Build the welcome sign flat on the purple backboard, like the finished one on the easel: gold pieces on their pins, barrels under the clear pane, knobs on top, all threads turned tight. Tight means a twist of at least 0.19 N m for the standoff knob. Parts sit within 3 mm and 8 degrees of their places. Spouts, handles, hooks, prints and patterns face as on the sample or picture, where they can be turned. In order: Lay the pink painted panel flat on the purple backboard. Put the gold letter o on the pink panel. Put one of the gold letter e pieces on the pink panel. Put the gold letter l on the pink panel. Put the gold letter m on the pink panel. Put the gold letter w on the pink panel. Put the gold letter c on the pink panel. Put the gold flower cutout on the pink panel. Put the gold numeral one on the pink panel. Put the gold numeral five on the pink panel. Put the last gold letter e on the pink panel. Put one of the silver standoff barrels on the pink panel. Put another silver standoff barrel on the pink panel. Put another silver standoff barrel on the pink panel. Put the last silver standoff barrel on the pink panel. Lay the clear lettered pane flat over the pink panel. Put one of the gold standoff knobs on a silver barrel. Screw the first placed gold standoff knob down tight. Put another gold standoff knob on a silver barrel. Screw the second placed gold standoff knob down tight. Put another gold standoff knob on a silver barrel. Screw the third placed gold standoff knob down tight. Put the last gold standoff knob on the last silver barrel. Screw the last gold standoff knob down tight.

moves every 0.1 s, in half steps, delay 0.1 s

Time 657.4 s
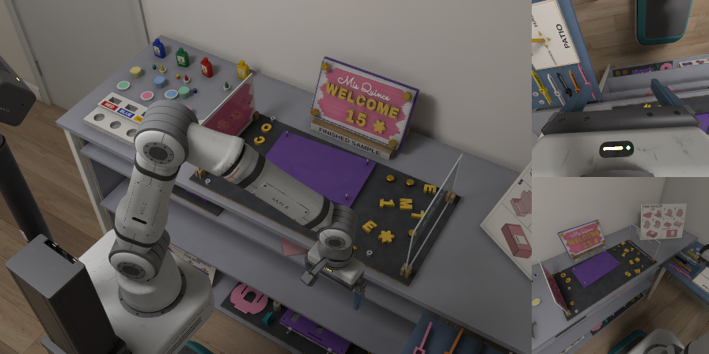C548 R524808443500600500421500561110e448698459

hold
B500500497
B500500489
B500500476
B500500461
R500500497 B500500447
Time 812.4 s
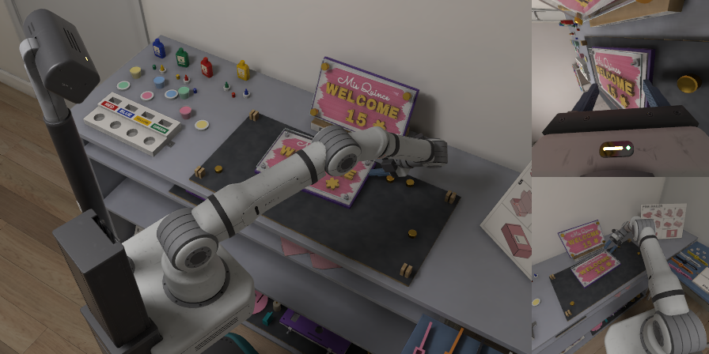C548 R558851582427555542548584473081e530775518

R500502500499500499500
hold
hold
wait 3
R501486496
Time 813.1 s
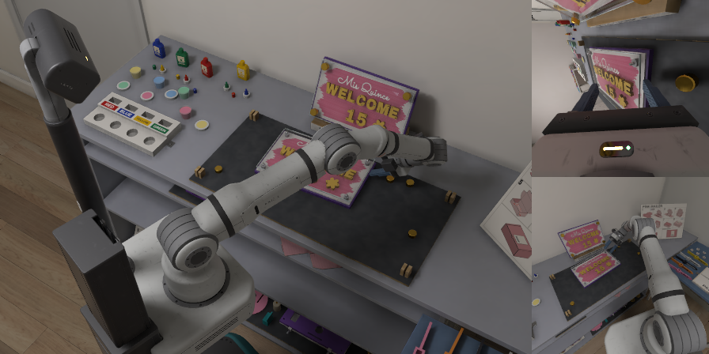C548 R558852582428556541549583472081e530774518

R503476492499496499460
R506476477497476494460
R509482463496454487460
R515490449496432482462
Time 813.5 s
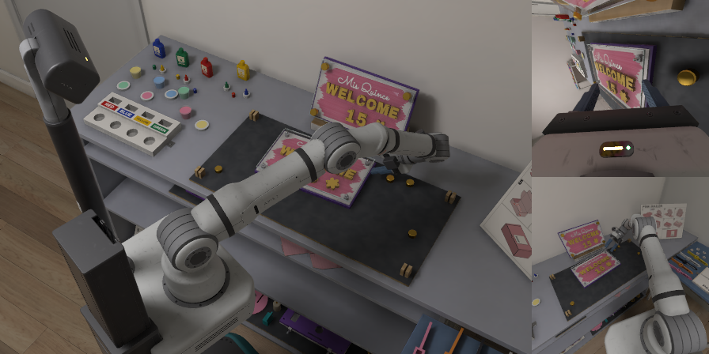C548 R559848579426558535553581476074e530773518

R519492439498414477500
R524498435499406476500
R528500434503406475500
R529500435509404475500
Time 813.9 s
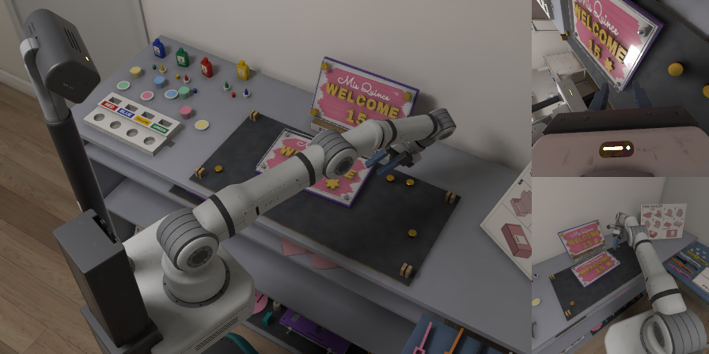C548 R563847567430571490570571512038e528784524

R534498437513402476500
R535500441517402480500
R536500443520404483500
R535502447521404488500
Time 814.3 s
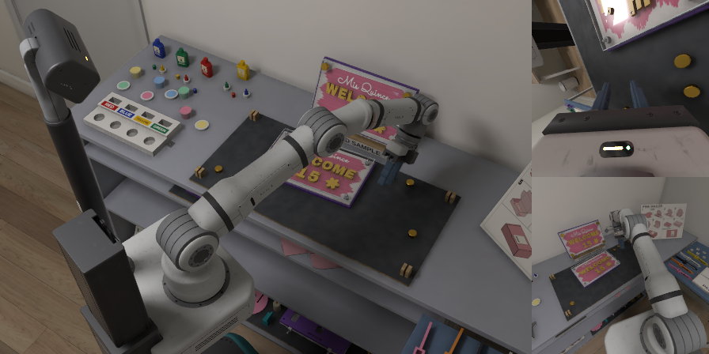C548 R570847553464583458553555564036e522765527

R533502451524402490500
R533504454527404496500
R530502454527406502500
R528504457525404506500
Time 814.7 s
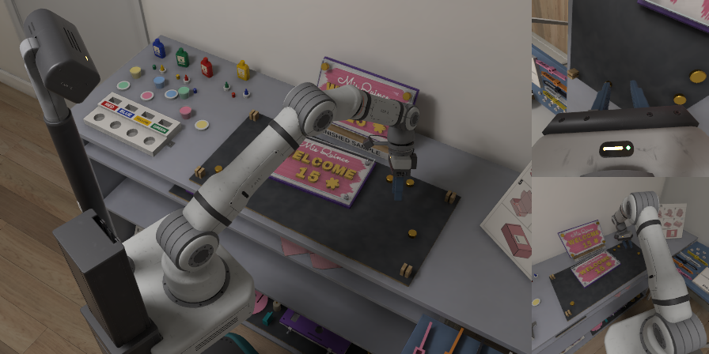C548 R577848542501593462497538592036e514742520

R523506461524406510500
R520508464520410514500
R519508465517412514500
R516512465514412517500
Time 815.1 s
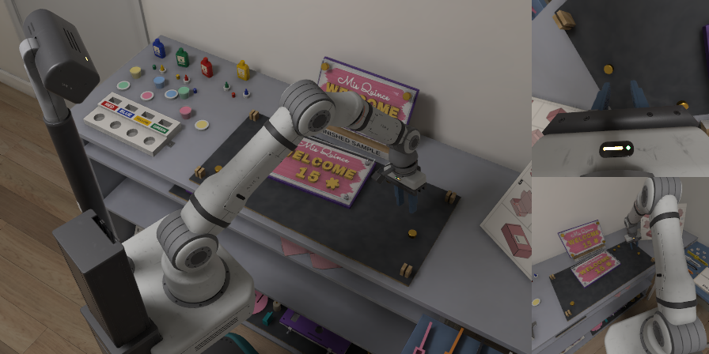C548 R582849533513598485434520572036e513732509

R513514465510412521500
R512522469507426518500
R509528475505444514500
R503528483501466510500
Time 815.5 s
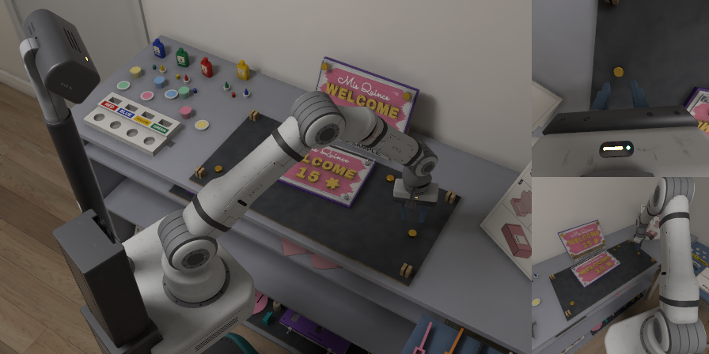C548 R586853526504600499402504521036e518734500

R502524493
R500516500
hold
hold
